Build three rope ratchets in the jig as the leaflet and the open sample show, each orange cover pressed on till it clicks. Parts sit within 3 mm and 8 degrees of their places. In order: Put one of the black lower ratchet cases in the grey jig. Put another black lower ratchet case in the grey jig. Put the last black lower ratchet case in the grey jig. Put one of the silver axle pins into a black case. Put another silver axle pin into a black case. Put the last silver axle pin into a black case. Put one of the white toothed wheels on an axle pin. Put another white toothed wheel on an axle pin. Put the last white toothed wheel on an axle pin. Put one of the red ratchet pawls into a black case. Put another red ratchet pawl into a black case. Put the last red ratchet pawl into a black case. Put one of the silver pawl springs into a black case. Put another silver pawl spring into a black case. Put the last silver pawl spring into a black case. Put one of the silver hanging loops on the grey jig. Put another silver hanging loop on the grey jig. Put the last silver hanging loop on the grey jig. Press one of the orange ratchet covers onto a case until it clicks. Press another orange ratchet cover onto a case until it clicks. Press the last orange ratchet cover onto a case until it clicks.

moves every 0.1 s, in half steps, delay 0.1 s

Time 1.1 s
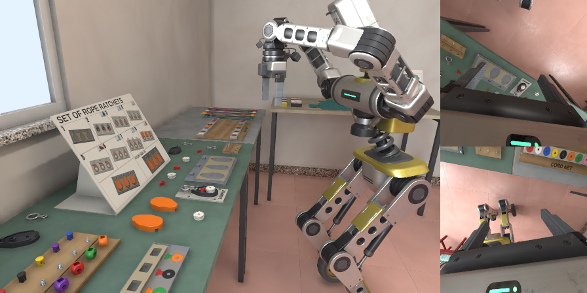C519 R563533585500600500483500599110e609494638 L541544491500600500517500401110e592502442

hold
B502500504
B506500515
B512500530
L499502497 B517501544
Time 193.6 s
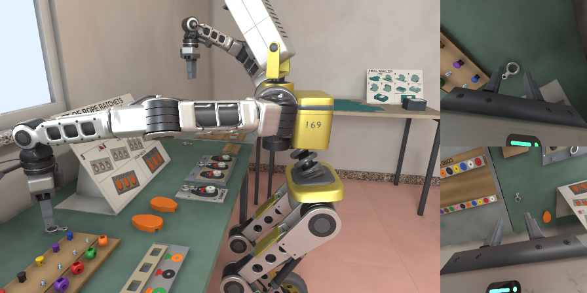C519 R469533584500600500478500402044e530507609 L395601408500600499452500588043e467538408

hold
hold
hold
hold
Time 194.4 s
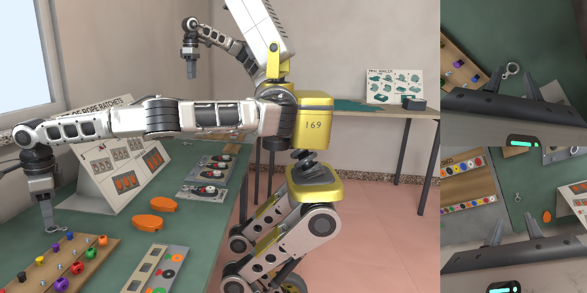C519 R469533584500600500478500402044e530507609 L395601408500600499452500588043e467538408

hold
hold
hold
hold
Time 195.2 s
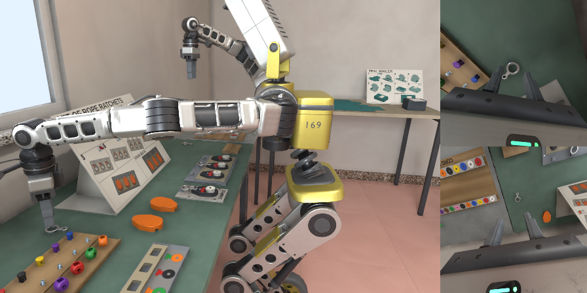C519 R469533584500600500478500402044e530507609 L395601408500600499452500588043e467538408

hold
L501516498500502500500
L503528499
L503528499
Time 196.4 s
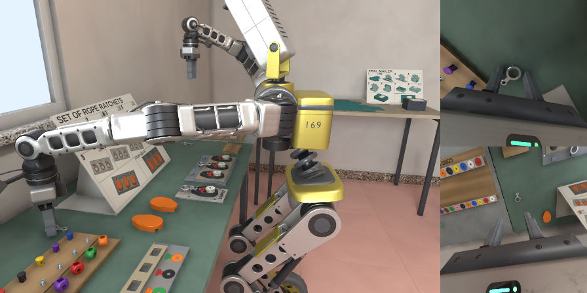C519 R469533584500600500478500402044e530507609 L395608408500600499453500588043e467541408

hold
hold
hold
hold
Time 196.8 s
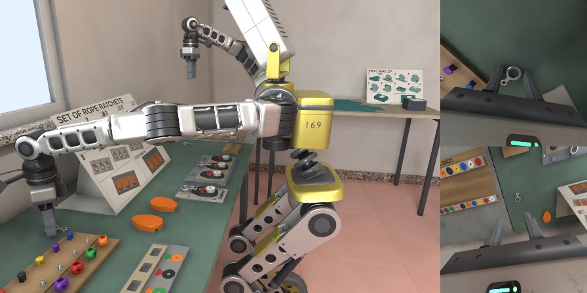C519 R469533584500600500478500402044e530507609 L395608408500600499453500588043e467541408

hold
hold
hold
hold
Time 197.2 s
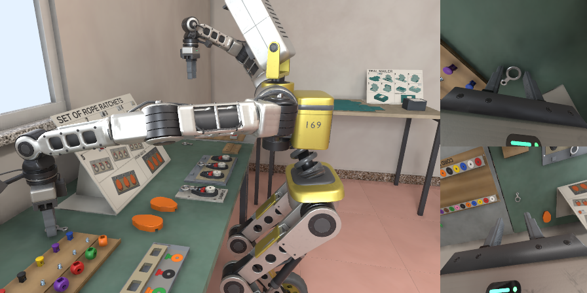C519 R469533584500600500478500402044e530507609 L395608408500600499453500588043e467541408

hold
hold
hold
hold
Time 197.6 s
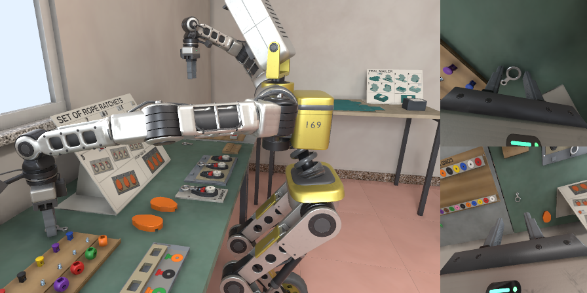C519 R469533584500600500478500402044e530507609 L395608408500600499453500588043e467541408

hold
hold
hold
hold
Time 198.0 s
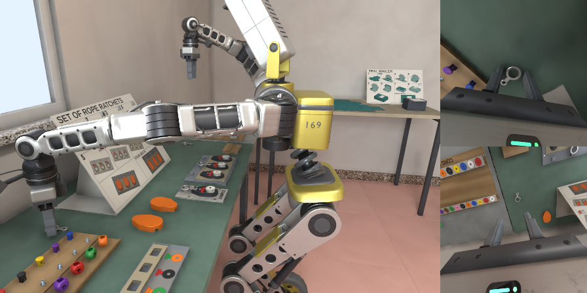C519 R469533584500600500478500402044e530507609 L395608408500600499453500588043e467541408

hold
hold
hold
L500500500500500500460
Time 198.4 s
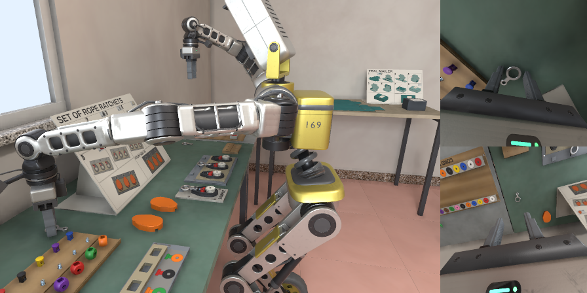C519 R469533584500600500478500402044e530507609 L395608408500600499453500588043e467541408

L500500500500500500460
L500500500500500500460
hold
L500496500
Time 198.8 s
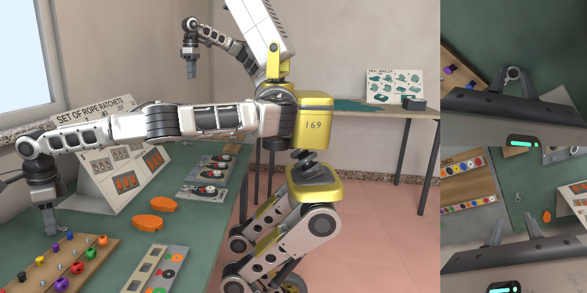C519 R469533584500600500478500402044e530507609 L395608408500600499453500588031e467541408

L500484500
L501466498
L502446497
L504430489
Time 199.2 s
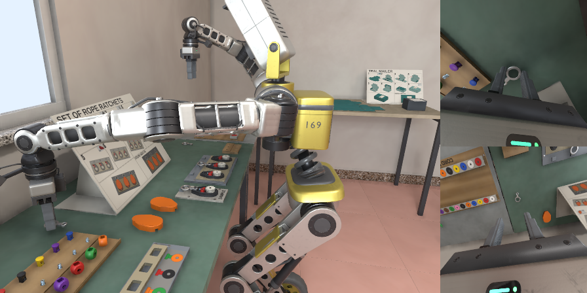C519 R469533584500600500478500402044e530507609 L395603408500600499453500588031e467539407

L517420466501496498500
L532424447501492498500
L554452457e552452428
L569482483500496500500e564462419
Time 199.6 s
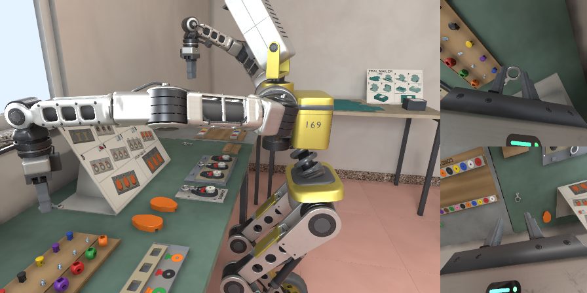C519 R469533584500600500478500402044e530507609 L400587400500600500450500587031e471531401

L580498513
L586500543
L592502569501504498500
L593502584501506498500
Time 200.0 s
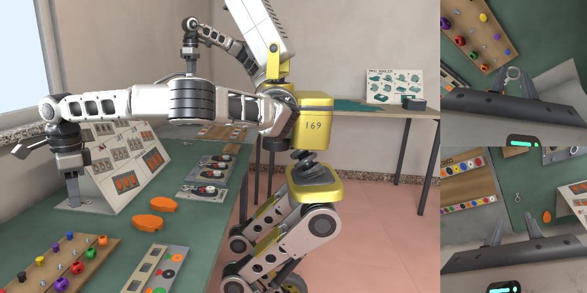C519 R469533584500600500478500402044e530508609 L417586405499600500449500586031e485525385

L591504587501506498500
L590504589501506498500
L589502591501506498500e512488495
L586502592500508500500
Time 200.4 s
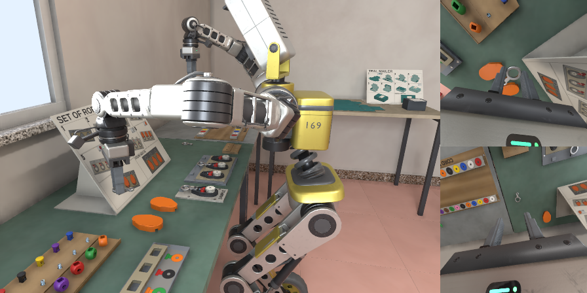C519 R469533584500600500478500402044e530507609 L437587423500600500453500588031e492524378

L583502594500508500500
L578502598501508498500
L573502603501508498500
L568502609501508498500e454464559
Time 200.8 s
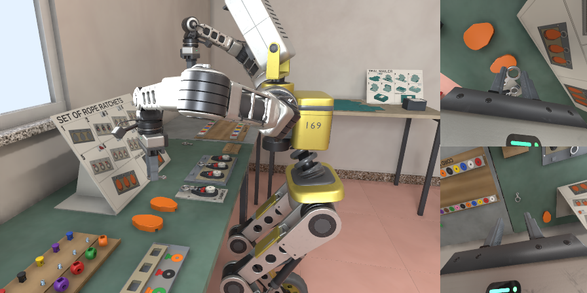C519 R469533584500600500478500402044e530508609 L454587443499600500458500591031e491521381

L563502608501508498500
L558502610501508498500
L554508608501508498500
L550514603501508498500
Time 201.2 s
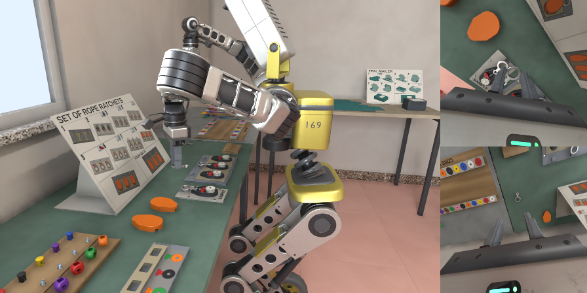C519 R469533584500600500478500402044e530507609 L467588466500600499463500593031e481514395

L546522594501508498500e459486598
L539536579500508500500
L529546559
L516546534
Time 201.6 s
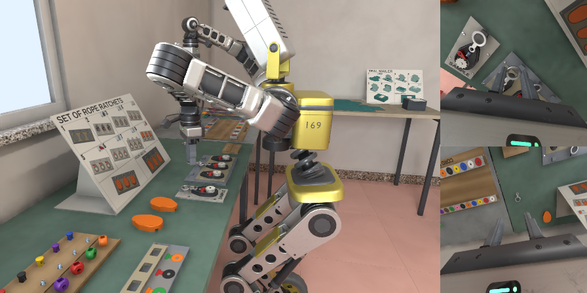C519 R469533584500600500478500402044e530507609 L476594484500600499468501595031e471511416

L506536515503502499500
L503518504
hold
hold
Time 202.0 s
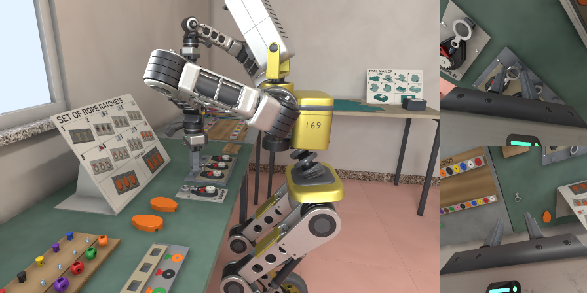C519 R469533584500600500478500402044e530507609 L477600487500600500469500595031e468514422

hold
hold
hold
hold
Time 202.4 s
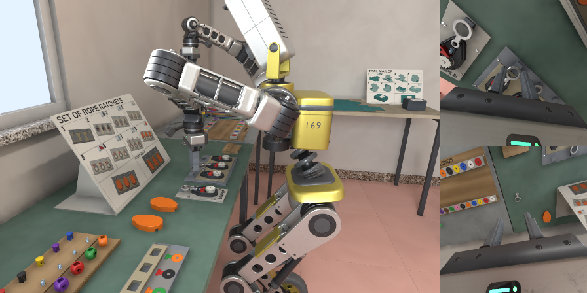C519 R469533584500600500478500402044e530507609 L477600487500600500469500595031e468514422

hold
hold
hold
hold
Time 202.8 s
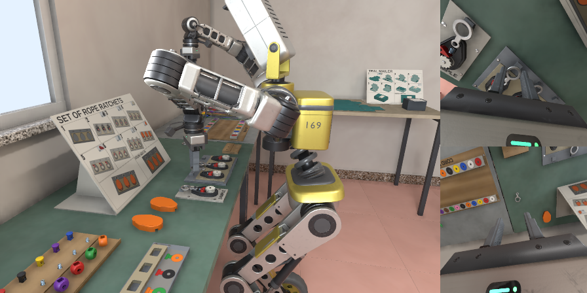C519 R469533584500600500478500402044e530507609 L477600487500600500469500595031e468514422

hold
hold
hold
hold
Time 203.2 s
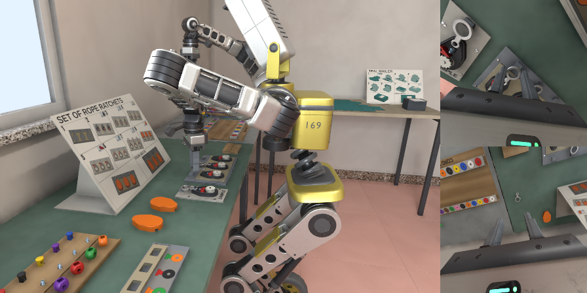C519 R469533584500600500478500402044e530507609 L477600487500600500469500595031e468514422

hold
hold
hold
hold
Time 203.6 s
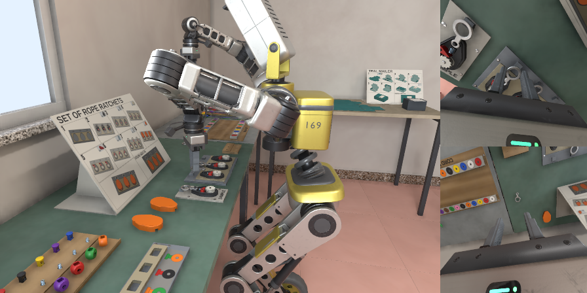C519 R469533584500600500478500402044e530507609 L477600487500600500469500595031e468514422

hold
hold
hold
hold
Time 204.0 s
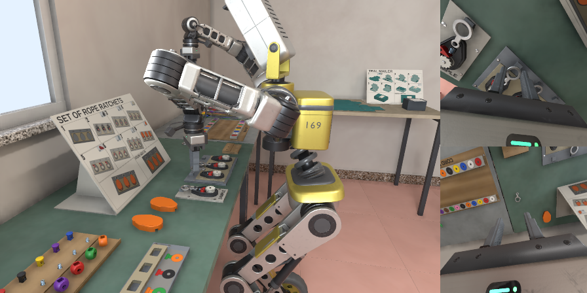C519 R469533584500600500478500402044e530507609 L477600487500600500469500595031e468514422

hold
hold
hold
hold
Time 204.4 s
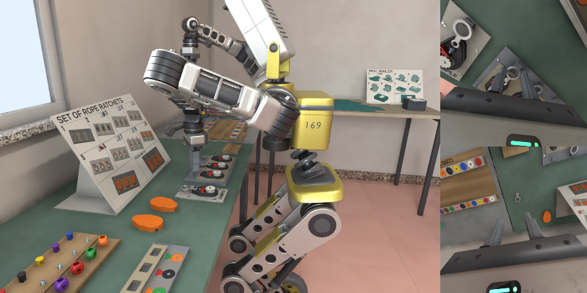C519 R469533584500600500478500402044e530507609 L477600487500600500469500595031e468514422

hold
hold
hold
hold
